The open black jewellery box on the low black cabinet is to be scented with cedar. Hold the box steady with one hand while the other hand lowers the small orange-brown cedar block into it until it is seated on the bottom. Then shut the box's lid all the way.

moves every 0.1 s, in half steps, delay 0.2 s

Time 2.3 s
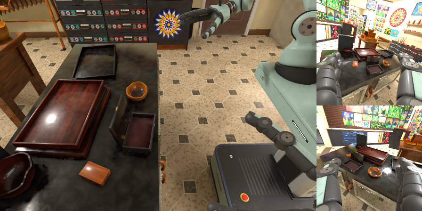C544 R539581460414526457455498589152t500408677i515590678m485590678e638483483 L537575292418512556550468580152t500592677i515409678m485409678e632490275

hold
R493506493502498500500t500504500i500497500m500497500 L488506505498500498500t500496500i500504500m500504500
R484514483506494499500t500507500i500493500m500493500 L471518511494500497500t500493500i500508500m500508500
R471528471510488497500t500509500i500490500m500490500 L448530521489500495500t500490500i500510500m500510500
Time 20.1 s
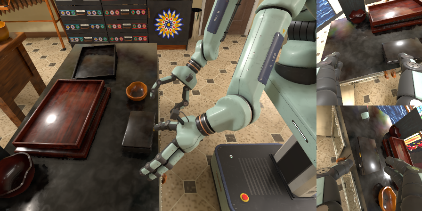C544 R507632394437564457423446532093t500442677i515557678m485557678e579504432 L497628333426567505514509599152t500592676i515409678m485409678e587520381

R513478507500498500500t500488500i500511500m500512500e518482524
Rt500489500i500511500m500511500
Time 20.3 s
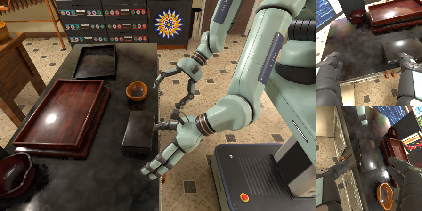C544 R511626396437564457422446533107t500435677i515564678m485564678e585498435 L497628333426567505514509599152t500592676i515409678m485409678e587520381

R500500502t500490500i500511500m500511500
Rt500493500i500511499m500511499
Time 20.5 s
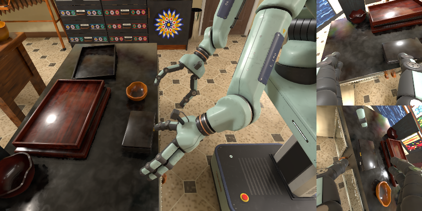C544 R513623397437564456422446532121t500427677i515571678m485571679e587495438 L497628333426567505514509599152t500592676i515409678m485409678e587520381

Rt500492501i500511500m500511500
Rt500492501i500509500m500508500
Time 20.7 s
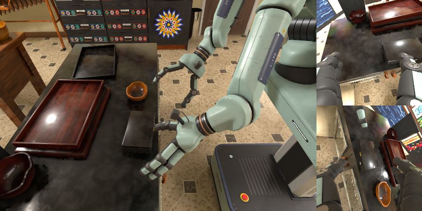C544 R513623397437564456422446532136t500420677i515578679m485579679e587495438 L497628333426567505514509599152t500592676i515409678m485409678e587520381

Rt500494500
Rt500496499m500501500
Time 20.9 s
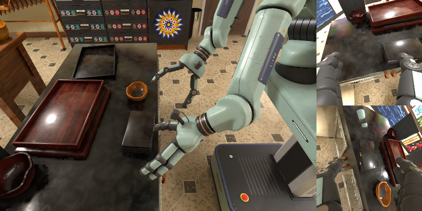C544 R513623397437564456422446532148t500416677i515586678m485586678e587495438 L497628333426567505514509599152t500592676i515409678m485409678e587520381

hold
hold
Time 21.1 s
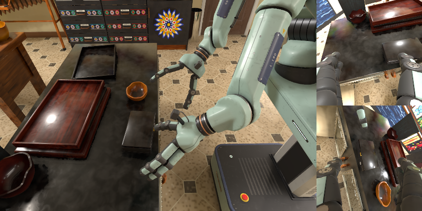C544 R513623397437564456422446532152t500410678i515591678m485590678e587496438 L497628333426567505514509599152t500592676i515409678m485409678e587520381

hold
hold
